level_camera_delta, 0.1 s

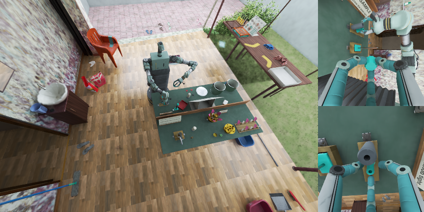R 116 1510 813, 0 100 0, -42 0 -91, 40, tips 0 -28 146, 24 14 146, -25 14 147. L 273 1345 1037, -73 42 -54, -11 -85 -51, 24, tips 0 19 146, 17 -10 146, -19 -11 145. Base. Camera 1570, 2 89 45, 100 -2 0

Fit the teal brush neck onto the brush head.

R500506500500500500501i500500500m500500500 L500500500500500500497t498469481i465522469m537522470 B500500500
